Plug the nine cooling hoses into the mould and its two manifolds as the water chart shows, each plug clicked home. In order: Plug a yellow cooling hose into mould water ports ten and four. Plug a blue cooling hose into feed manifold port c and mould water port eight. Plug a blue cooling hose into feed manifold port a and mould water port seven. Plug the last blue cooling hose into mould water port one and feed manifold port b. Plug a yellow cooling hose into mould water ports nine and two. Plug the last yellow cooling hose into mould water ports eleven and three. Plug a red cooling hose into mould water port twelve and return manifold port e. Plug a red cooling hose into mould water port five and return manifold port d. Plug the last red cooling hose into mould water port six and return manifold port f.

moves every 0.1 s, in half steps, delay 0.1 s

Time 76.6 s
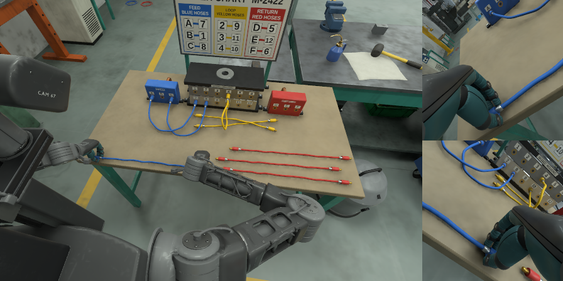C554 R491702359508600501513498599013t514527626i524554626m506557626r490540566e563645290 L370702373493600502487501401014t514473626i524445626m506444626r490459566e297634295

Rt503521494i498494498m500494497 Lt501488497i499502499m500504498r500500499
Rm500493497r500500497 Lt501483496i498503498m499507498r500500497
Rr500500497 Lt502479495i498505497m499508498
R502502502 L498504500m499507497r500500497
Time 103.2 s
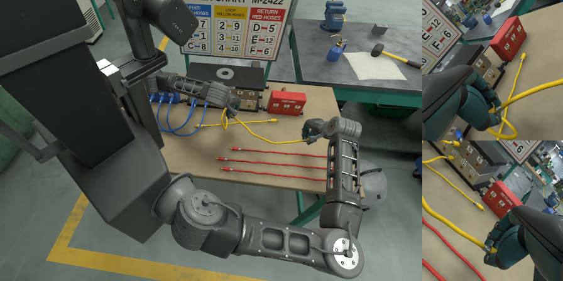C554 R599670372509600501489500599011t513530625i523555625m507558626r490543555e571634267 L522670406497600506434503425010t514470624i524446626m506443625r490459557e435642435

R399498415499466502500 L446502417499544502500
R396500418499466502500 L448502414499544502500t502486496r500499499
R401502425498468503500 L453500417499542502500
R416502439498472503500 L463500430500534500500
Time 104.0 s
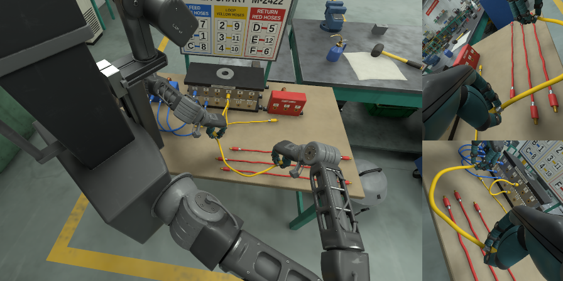C554 R567670347508600502454502589011t513530625i523555625m507558626r490543555e562622238 L506670379500600508407503463011t514471624i524447626m506443625r490457556e428644437

Lt502489498i498505498m500503499
hold
B501500502
B505503512
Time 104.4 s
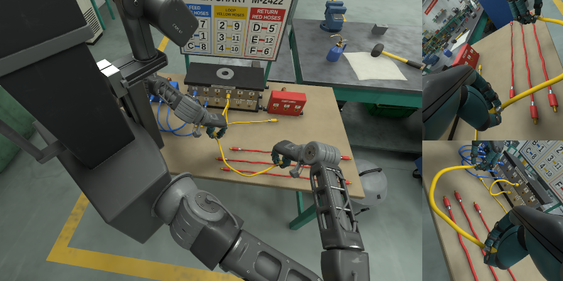C554 R567670347508600501454502589011t513530625i523555625m507558626r490543555e562623238 L506670379499600507407502464011t514470624i524446626m506442625r490457556e428644437

B510508528
B517512545
B523514558
B527515566
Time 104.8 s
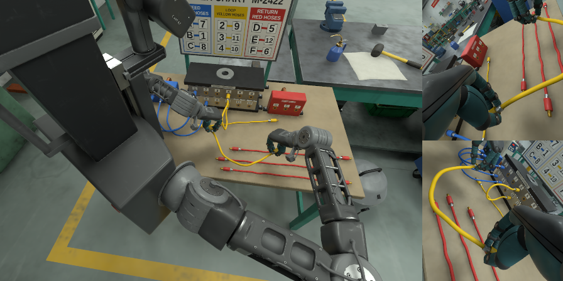C554 R564670365507600502446502584011t513530625i523555625m507558626r490543555e568623252 L500670391498600507411502455011t514470624i524446626m506442625r490457556e420644441

B528515568
Rt503517495 B526513565
B523509557
B518506544
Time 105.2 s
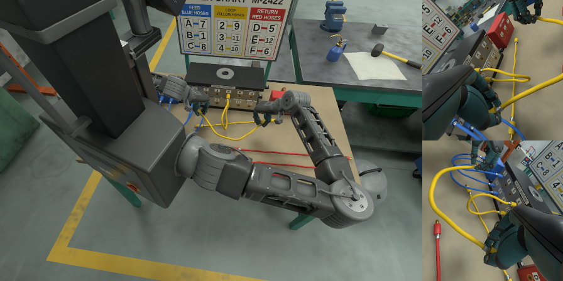C554 R555670401507600504431502572011t514530625i523555625m507558626r490543555e581623291 L488670415497600507421502438011t514470624i524446626m506442625r490457556e399644447

B511503527
hold
hold
hold
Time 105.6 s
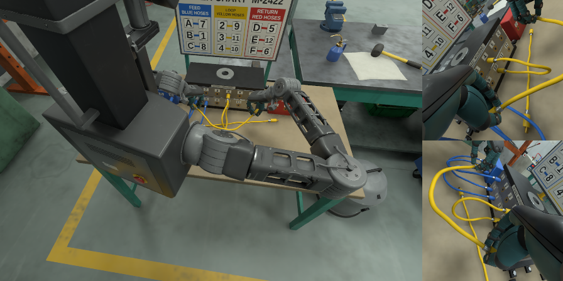C554 R552670412507600504426502567011t514530625i523555625m507558626r490543555e585623309 L483670422497600506426502433011t514470624i524446626m506442625r490457556e390644448

hold
hold
hold
hold
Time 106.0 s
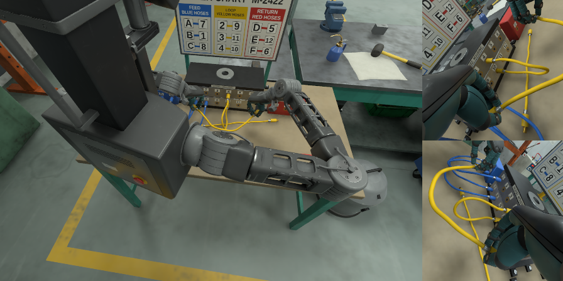C554 R552670412507600504426502567011t514530625i523555625m507558626r490543555e585623308 L483670421497600506425502433011t514470624i524446626m506442625r490457556e390644448

hold
hold
R464500522500486500500 L476494519500518500500
R427498542499472498500 L450492537500536500500
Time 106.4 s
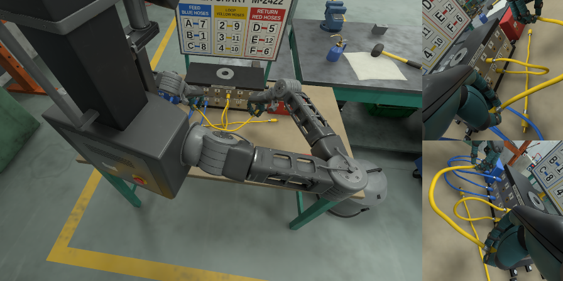C554 R552670412507600504426502567011t514530625i523555625m507558626r490543555e585623308 L483670421497600506425502434011t514470624i524446626m506442625r490457556e390644448

R397488561499464498500 L427494556500548500500
R386480567499460498500 L420500561500554500500t502488496i499508497m500504498
R386484567499456498500 L417508560499558498500t502486496m500505498
R388498566497456499500e462538645 L414520559499558498500i498509497
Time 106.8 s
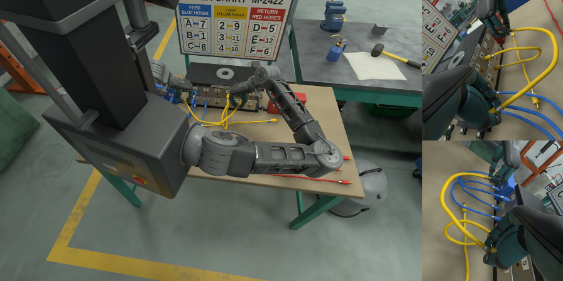C554 R530667425506600505410503544011t514530625i523555625m507558626r490543555e584635330 L469669432499600507406501465010t514470624i524446626m506442625r490457556e363640445

R399524561497460499500e457528622 L418544557499552498500
R418546550499466498500 L428562551499544498500
R445564533500476500500 L448554534499532498500
R468568520500484500500 L468532520500520500500
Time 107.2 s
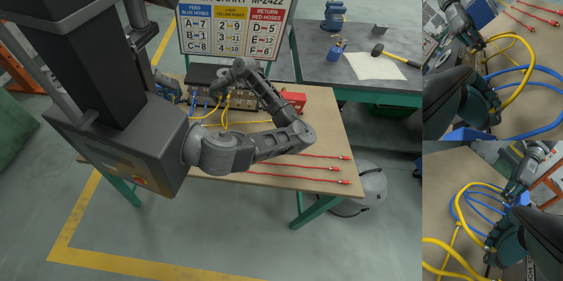C554 R510674437506600505402505518011t515530625i523555625m507558626r490543555e575642356 L452679443502600506400502500010t514470624i524446626m507443625r490457556e339634432

R485546509 L485514509500510500500t502488497i498508497m499504498
Lt502490498i498507498m499503499
hold
Li498507497
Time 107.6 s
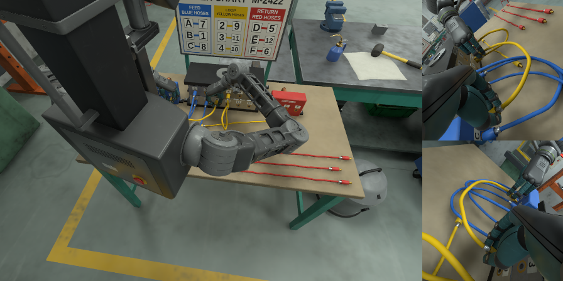C554 R507682439506600505401505513011t515530625i523555625m507558626r490543555e572647360 L449682445503600506400503506010t514470624i524446626m506443625r490457556e336633429

Lt501490497
hold
hold
R500526504502498499500
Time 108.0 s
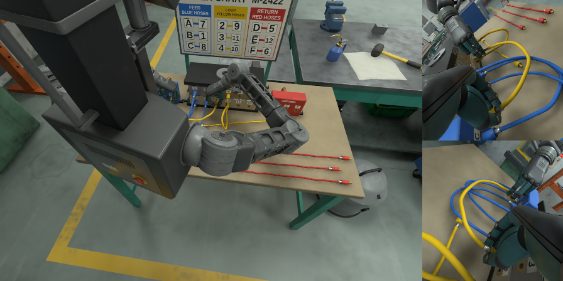C554 R507682438505600505401505513011t515530625i523555625m507558626r490543555e572647360 L449682445503600506400502506010t514470624i524446626m506443625r490457556e336633430

R500552507506498499500t500517495i499494498m499491496
R499556505
R500544504504500500500
R501526509
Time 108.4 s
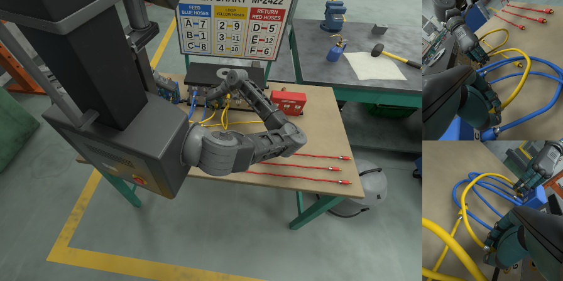C554 R507691440506600508401505512011t515530625i524555625m506558626r490543555e571650359 L449682445503600506400502506010t514470624i524446626m506443625r490457556e336633430

R501510509
R502500511
R502498511502500499500
R502498511
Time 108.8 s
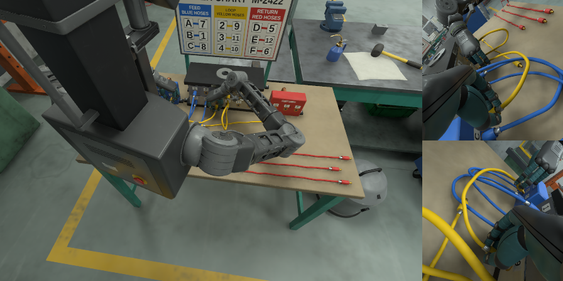C554 R508693442506599509401505512011t515530625i524555625m506558626r490543555e570651360 L449682445503600506400502506010t514470624i524446626m506443625r490457556e336633430

R501498509
R502500511
R503500512
R503498512506500499500
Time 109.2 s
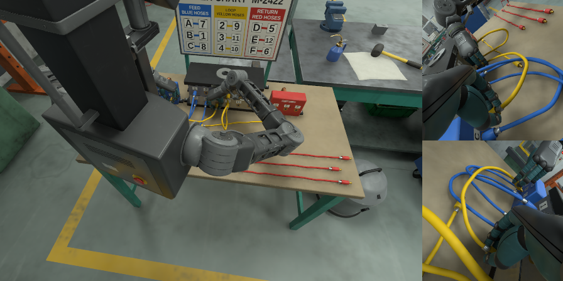C554 R508693444507599509401505512011t515530625i524555625m506558626r490543555e569651361 L449682445503600506400502506010t514470624i524446626m506443625r490457556e336633430

R503496510513500499500
R505496509515500498500
R505496509515498498500
R505496511515498498500
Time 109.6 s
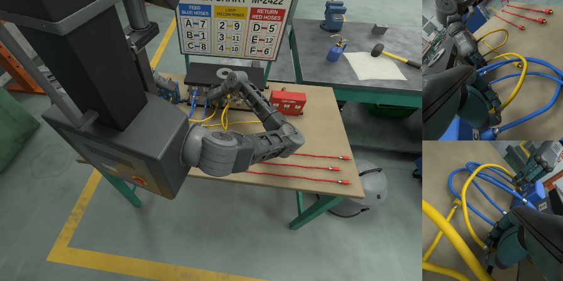C554 R508693444507598516401505512011t515531625i524555625m506558626r490543555e570651360 L449682445503600506400502506010t514470624i524446626m506443625r490457556e336633430

R505496511513500499500
Rt498516495i498492497m499490495
hold
hold
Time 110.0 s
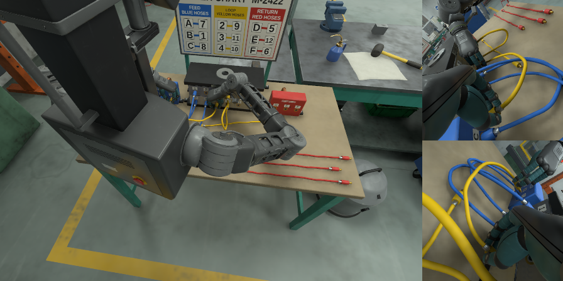C554 R508693445508597523401505512011t516531625i524556625m506558626r490543555e571652358 L449682445503600506400502506010t514470624i524446626m506443625r490457556e336633430

R504498507503500498500t498520493i498490496m500488494r500500501
R505498504506498499500t501534485i496483493m499481490r500499502
Rt504546474i494477488m498475484r500499501
R504496507
R507494512t504546474i494477488r500501499
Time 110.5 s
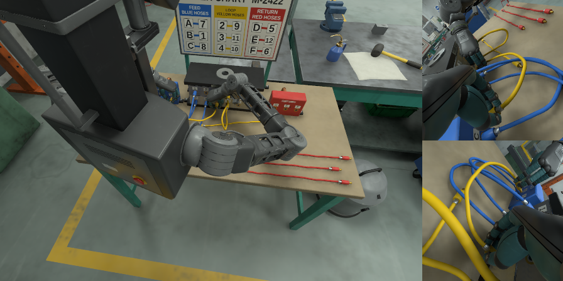C554 R509693445508597525401506511009t516532625i525555625m508558626r490543557e571652357 L449682445503600506400502506010t514470624i524446626m506443625r490457556e336633430

R509492518504498500500t506547472m497475485
Ri493476488
R509494518
hold
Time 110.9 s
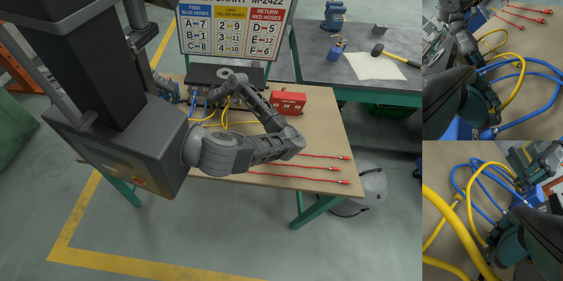C554 R509693445507597525401505509009t516533624i524556626m507558626r490543556e571652357 L449682444503600505400502506010t514470624i524446626m506443625r490457556e336633430

hold
R509492518
R510492520506500499500
R512492523508500498500
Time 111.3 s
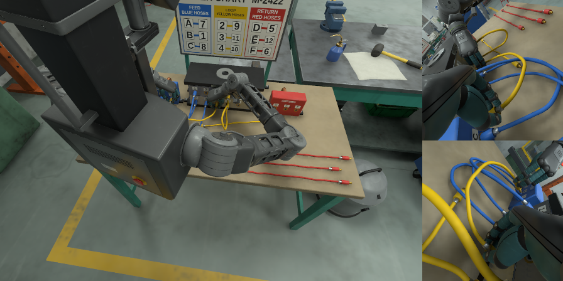C554 R509693446507597525401505509009t517533624i526556626m507558626r490543556e571652358 L449682444503600505400502506010t514470624i524446626m506443625r490457556e336633430

R514490527511502498500
R515490528511502498500
R516490530
R515490524506502499500 Lt500490497m500502499
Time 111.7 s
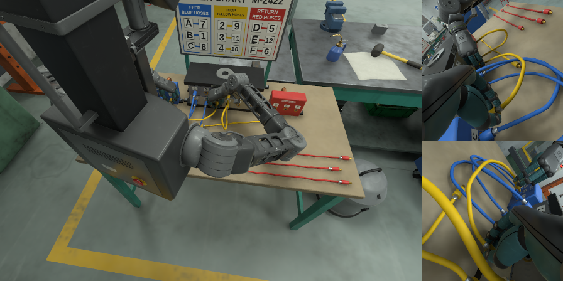C554 R509693447508596529401505508008t518534624i526556626m507559626r490543556e571652357 L449682444503600505400502506010t514470624i524446626m506443625r490457556e336633430

R515488524
hold
hold
R507492512503502498500
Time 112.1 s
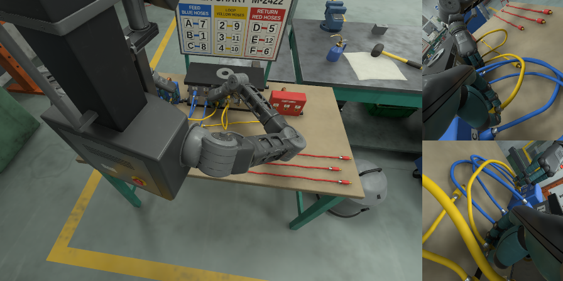C554 R509693447507595529400505508008t518534624i526556626m507559626r490543556e571652357 L449682444503600505400502506010t513470624i524446626m506442625r490457556e336633430

R501498502502500499500t504545474m498474485
R501498502t502535483i494483492m498481490r500499502
Rt499511496i497498497m500497496r500497506
Rt498494500i498511499m499508499r500498506
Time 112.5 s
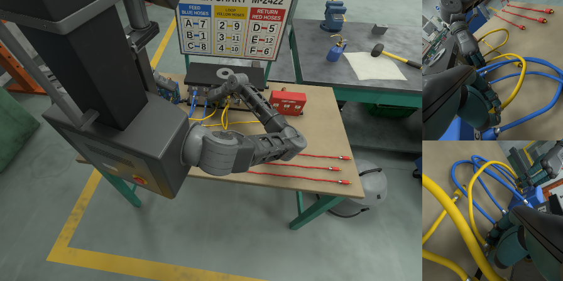C554 R509693447508595529400506508009t517533624i525556626m509559626r490543557e571652357 L449682445503600506400502506010t513470624i524446626m506442625r490457556e336633430

Rt498491500i499512499m498510499r500497507
Rt498490501i500512500m499509500r500499505
Ri500506500m499504500
R499500498t499498500i500501500m499500500
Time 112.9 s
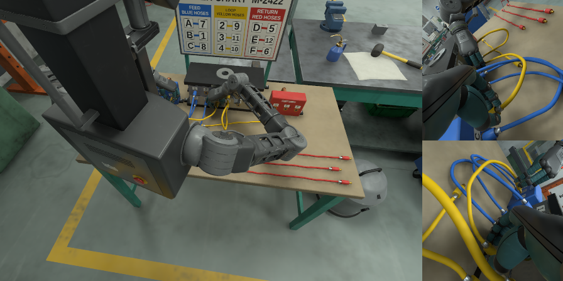C554 R509692447508595530401506508029t515525624i524569625m507569625r490540565e571652356 L449682445503600506400502506010t513470624i524446626m506442625r490457556e336633430

R500496496t500501500i500498500r500501501 L500494500
R498472485498500501500e511484495 L500470500
R495442473e518472491 L504444500
R497414469 L533436496500502500500
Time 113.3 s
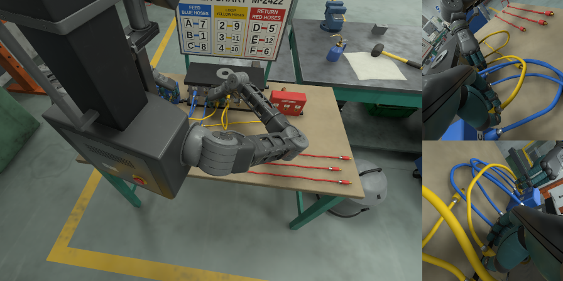C554 R509688445507595529400505508028t515525625i524568625m506568625r490541566e572651356 L449678445503600506400502506010t513470624i524446626m506442625r490457556e336633430

R504402467498500501500 L566444493500506500500e563502550
R538414470494506501500 L591466491500506500500
R573438474489510505500 L604486490500506500500
R600468479485514509500 L608500486500506500500
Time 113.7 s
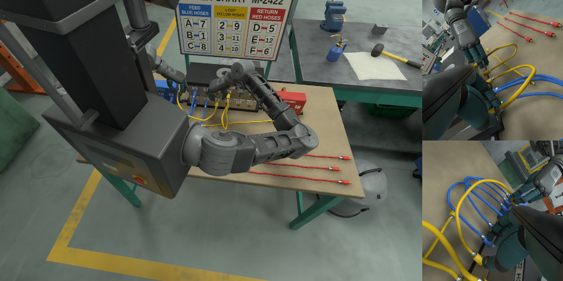C554 R513670439507596527401505511028t515525625i524568625m506568625r490541566e577643353 L464668444503600506400502510010t512470624i524446626m506442625r490457556e347633438

R612490483483516510500 L608502488500506500500t503490497m500504498
R614506487482516509500 L603508489500506500500
R605518488482516509500 L595518491500506500500t503489497i498508497
R572538491484516508500 L564536494502506499500t503487497i498509497m500504498e559514509
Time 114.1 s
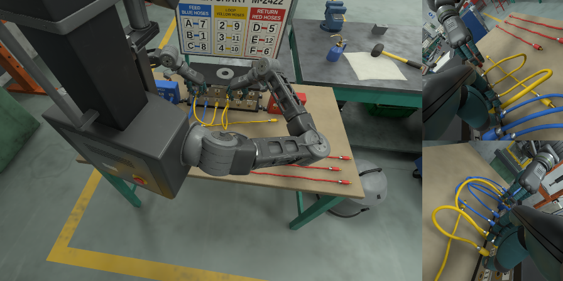C554 R536668434503599514402500522028t515525625i524568625m506568625r490541566e581640343 L486669441502600505401502514010t513470624i524446626m506442625r490457556e370638448

R537552496487514506500 L530548496502506499500t503486496i498509496m500505498
R509540499492508502500 L506536499
Lt502490498i498507497m500503499
R501500502
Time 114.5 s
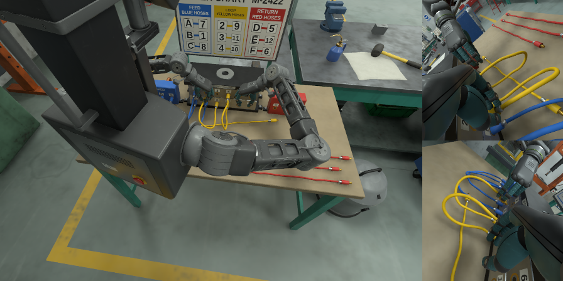C554 R543676433500600506404498530028t515525625i524568625m506568625r490541566e581641340 L492677441502600506402501517010t513469624i524447625m507443625r490457556e379641449

hold
hold
hold
L500500500517492497500
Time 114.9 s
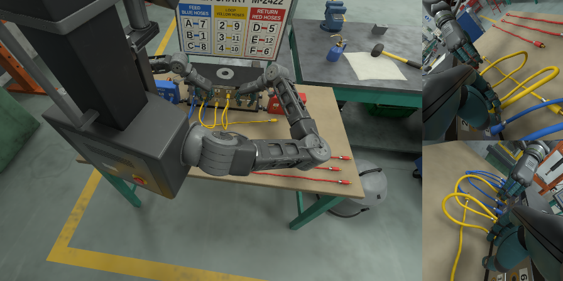C554 R543676433500600506405498530028t515525625i524568625m506568625r490541566e581641340 L493677441503600506402502517010t513470624i523447626m507443625r490457556e379641448

L502500499532486495500
L502498496540482492500t504489497
L502498496538484493500
L503498501526490496500
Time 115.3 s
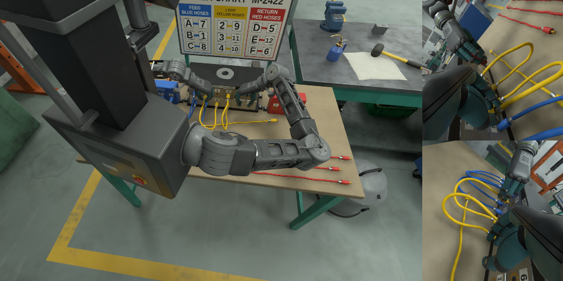C554 R543676433500600506405498530028t515525625i524568625m506568625r490541566e581641340 L493676441505596528400503508010t513470624i523447626m507443625r490457556e378641448

L502500508t503490497
L502500511
L502500511
L502498511
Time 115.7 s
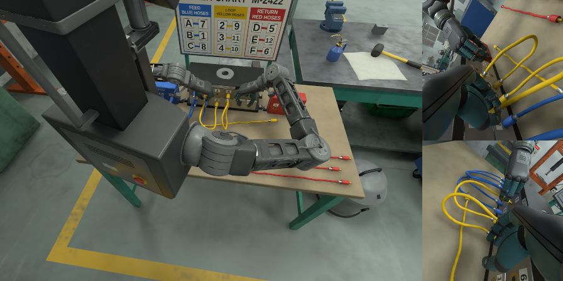C554 R543676433500600506405498530028t515525625i524568625m506568625r490541566e581641340 L493676443505593535400504505010t513470624i523446626m507443625r490457556e379641448

L501498513
L499498514
L499500514500498500500
R501500502 L499498514t503488497i498508497m499504499
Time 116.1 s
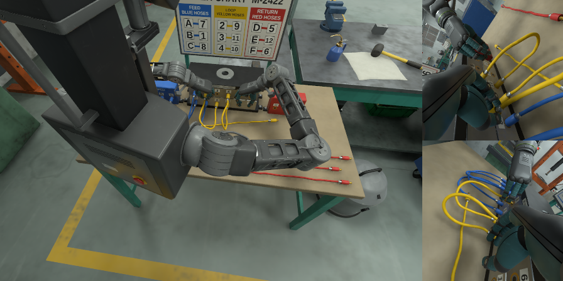C554 R543676433500600506405498530028t515525625i524568625m506568625r490541566e581641340 L494676445505594535400504506010t514470624i523446626m507443625r490457556e379641448

L499498514t503486496i498509497m499504498
L500498516
L499500517t502485496i498511497m500506498
Li498511496
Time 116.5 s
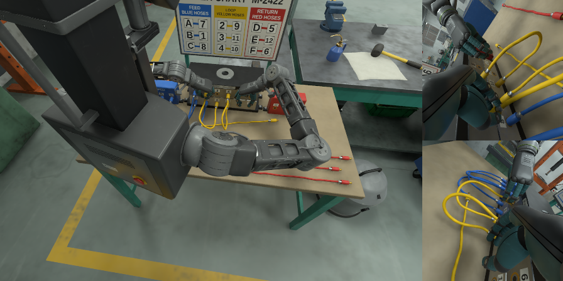C554 R543677433500600506405498530028t515525625i524568625m506568625r490541566e581641340 L494676446505594535400504505009t515469624i524446626m506443624r490457556e379641449

hold
Lt501486496i496512495
hold
hold
L497500507
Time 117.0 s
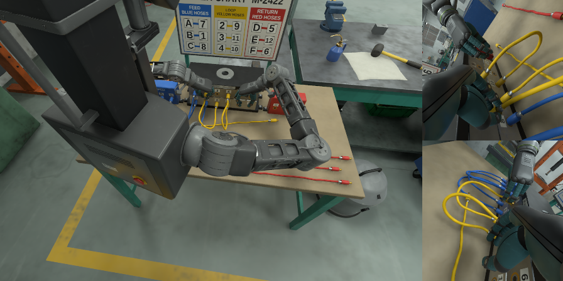C554 R543677433500600506405498530028t515525625i524568625m506568625r490541566e581641340 L494676446505594535400504505009t514469624i524446626m507444625r490457556e379641449

L498500504t501489497i498508497m500504498
L498500504500500500500t501496499i500503499m500501499
Lt501501500i500499500m500499500
Lt501503500i500497500m500497500
